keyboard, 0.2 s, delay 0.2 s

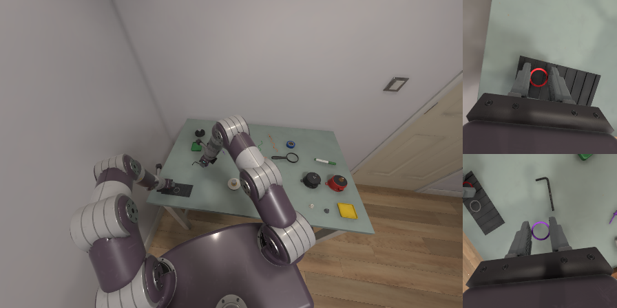R -159 748 537, -36 91 21, 49 -1 87, 34. L -369 834 441, 3 90 43, 100 0 -7, 34. Base. Camera 865, 0 78 63, 100 0 0

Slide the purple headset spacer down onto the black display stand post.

R> x10 L> d11 r29 s21 e1 x10
